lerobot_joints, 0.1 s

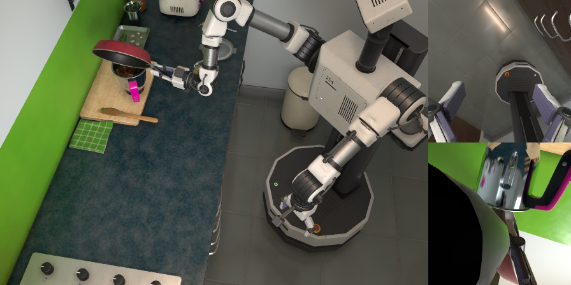R joints 132 28 118 -148 -94 -36, 579 -550 172, 56 -83 4, 81 53 -27, 14. L joints 150 0 95 0 -55 0, 564 247 189, 0 0 -100, 0 -100 0, 96. Torso joints 601. Camera 1074 529 1384, -33 -45 -83, -81 58 0
{"right_j1.pos": 132.2, "right_j2.pos": 27.9, "right_j3.pos": 118.2, "right_j4.pos": -148.3, "right_j5.pos": -93.8, "right_j6.pos": -36.3, "right_grip.pos": 14, "left_j1.pos": 149.9, "left_j2.pos": 0.0, "left_j3.pos": 94.6, "left_j4.pos": -0.1, "left_j5.pos": -55.1, "left_j6.pos": 0.0, "left_grip.pos": 100, "t1.pos": 600.7}

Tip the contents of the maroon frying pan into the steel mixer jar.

{"right_j1.pos": 131.9, "right_j2.pos": 27.8, "right_j3.pos": 118.1, "right_j4.pos": -148.5, "right_j5.pos": -94.5, "right_j6.pos": -35.9, "right_grip.pos": 1, "left_j1.pos": 149.9, "left_j2.pos": 0.1, "left_j3.pos": 94.7, "left_j4.pos": -0.1, "left_j5.pos": -55.1, "left_j6.pos": 0.0, "left_grip.pos": 100, "t1.pos": 600.8}
